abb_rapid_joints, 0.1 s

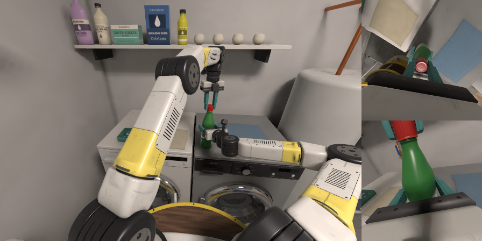R joints 55 81 73 128 1 -53 -87, 716 -60 130, 93 32 -20, 32 -95 0, 76. L joints -23 49 -2 46 -7 89 43, 704 -64 257, 0 1 -100, 35 -94 0, 34. Camera -45 9 579, 87 10 -48, 11 -99 0
T_ROB_R: MoveAbsJ [55.1,81.2,73.5,128.0,1.0,-53.0,-86.5], vmax, fine, tool0;
T_ROB_R: g_MoveTo 76.2;
T_ROB_L: MoveAbsJ [-23.5,49.2,-1.8,45.5,-7.4,88.7,43.2], vmax, fine, tool0;
T_ROB_L: g_MoveTo 34.4;

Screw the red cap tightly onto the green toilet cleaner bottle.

T_ROB_R: MoveAbsJ [55.0,81.3,73.4,127.9,1.0,-52.9,-86.5], vmax, fine, tool0;
T_ROB_R: g_MoveTo 66.1;
T_ROB_L: MoveAbsJ [-21.6,49.2,3.0,45.8,-11.0,88.5,17.6], vmax, fine, tool0;
T_ROB_L: g_MoveTo 24.7;
